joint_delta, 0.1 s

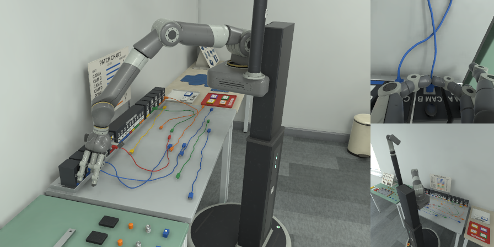R joints -59 74 -2 67 -5 34 -62, 443 599 50, 10 15 -98, -34 94 10, 0, tips 0 -14 159, 30 95 176, 0 8 160, -30 95 176. Torso joints 949. Base. Camera -506 1522 820, 45 -80 -40, -87 -50 1

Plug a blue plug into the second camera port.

R498497500505500496502503t500497499i500518490m500506499r500520488 B500500499
